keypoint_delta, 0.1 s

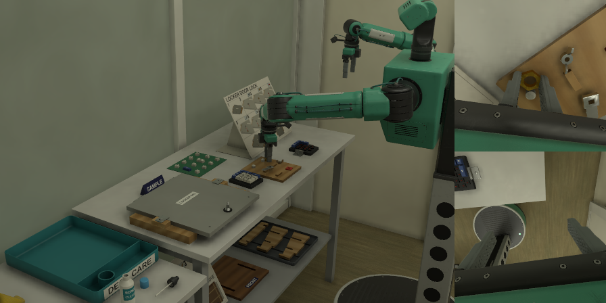R 571 700 2652, -1 100 0, 46 1 89, 110. L 180 1002 2339, 0 100 0, 18 0 -98, 27. Base. Camera 1887, 0 38 92, 100 0 0

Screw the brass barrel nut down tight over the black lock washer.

R500500500 L500490500499501508502501494 B500500500
